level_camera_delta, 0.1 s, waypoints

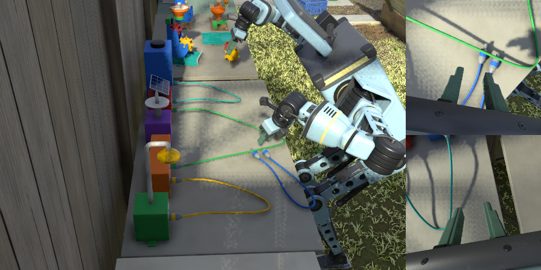R 119 812 2005, -43 90 -3, -5 1 100, 32. L 219 870 1335, -30 86 41, 80 0 60, 32. Base. Camera 1802, 0 54 84, 100 0 0

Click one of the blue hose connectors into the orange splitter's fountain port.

R501499499500500501500 L500500499500499500500 B492476500
